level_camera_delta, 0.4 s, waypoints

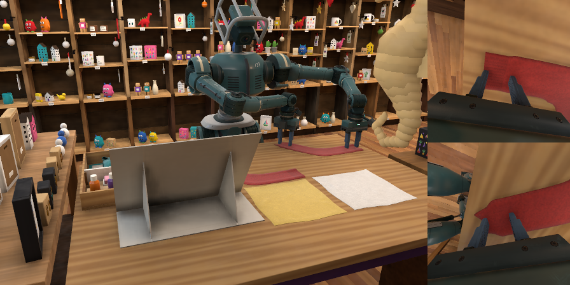R 339 544 1550, -1 100 -1, 79 0 -61, 43. L 641 543 1502, 0 100 0, -95 0 -30, 43. Base. Camera 560, 0 33 94, 100 1 0

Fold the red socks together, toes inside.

R500504500 L500505500500501500500 B500500500
